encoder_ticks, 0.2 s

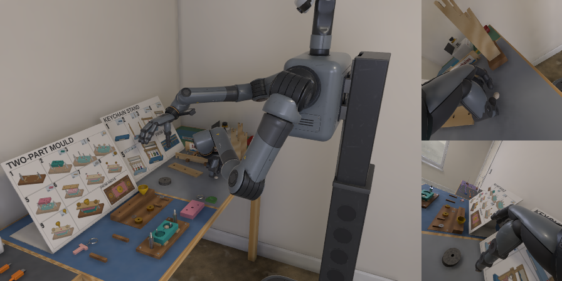R joints 56 26 -52 70 99 -43 -37, 648 82 157, -2 41 -91, 37 85 37, 96, tips 17 -13 122, 29 106 123, 6 107 125, -18 107 121. L joints 13 22 -44 106 44 -67 -33, 430 -24 13, 0 0 -100, -14 99 0, 9, tips 17 -29 108, 26 -64 109, 6 -43 74, -13 -40 66. Torso joints 723. Camera -159 1156 682, 43 -83 -36, -89 -46 1
2689,2344,1458,2840,3179,1558,1624,96,17,-13,122,29,106,123,6,107,125,-18,107,121,2197,2297,1542,3258,2550,1289,1673,9,17,-29,108,26,-64,109,6,-43,74,-13,-40,66,723

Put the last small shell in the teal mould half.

2689,2344,1458,2839,3179,1558,1624,96,17,-13,122,29,106,124,6,107,125,-18,107,121,2196,2296,1540,3252,2550,1294,1670,9,17,-28,108,25,-64,109,6,-44,74,-13,-40,66,723
